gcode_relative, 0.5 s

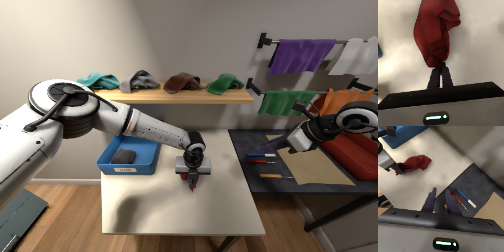R 496 -290 201, 41 33 -85, 62 -79 -1, 30. L 439 -16 31, 1 0 -100, -4 -100 0, 7. Base. Head 0 38. Camera 157 0 576, 79 0 -61, 0 -100 0

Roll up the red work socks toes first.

T2 G91 G1 X22.7 Y0.3 Z49.9 A-0.1 B-7.1 C-0.3 S4.3
